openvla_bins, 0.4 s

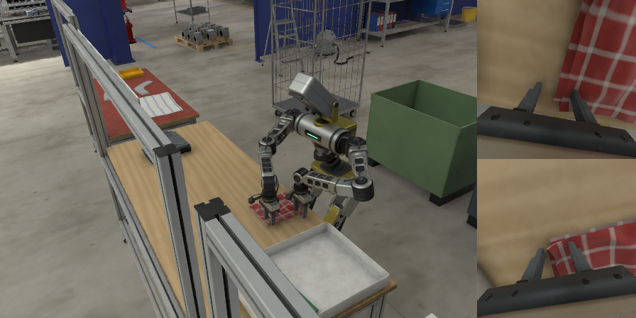R 146 285 1759, 6 86 51, -46 -43 78, 46. L 297 256 1805, 6 86 50, -46 -42 78, 56. Base. Camera 1977, -6 -86 -51

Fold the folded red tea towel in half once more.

132 133 124 128 128 128 106 128 128 128 128 128 128 130 128 128 128
